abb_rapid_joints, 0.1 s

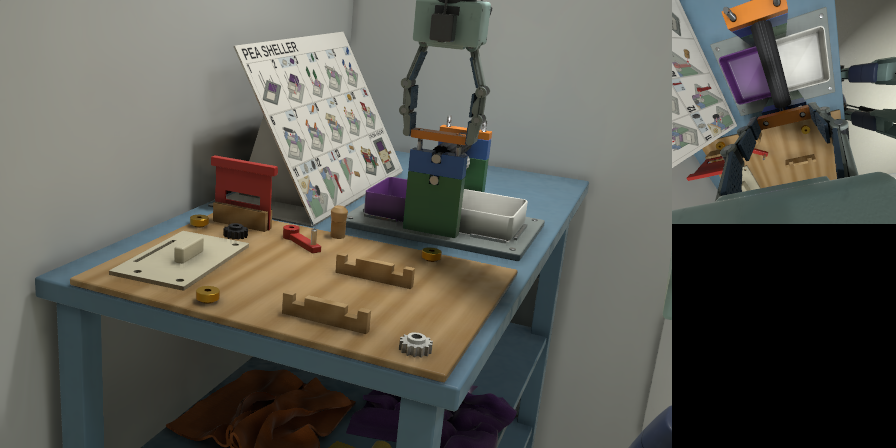R joints 12 18 -12 109 4 54 64, 442 -170 1035, 0 0 -100, -100 0 0, 83. Torso joints 389. Base. Camera 116 995 1262, 36 -88 -31, -91 -40 6
MoveAbsJ [12.3,18.2,-11.8,108.6,4.3,53.5,63.8], vmax, fine, tool0;
g_MoveTo 82.6;
Set_torso [389.1];
Set_base [0.0,0.0,0.0];

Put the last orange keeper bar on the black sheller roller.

MoveAbsJ [12.4,18.7,-11.8,109.0,4.4,52.6,63.6], vmax, fine, tool0;
g_MoveTo 73.0;
Set_base [-0.1,-0.1,0.0];
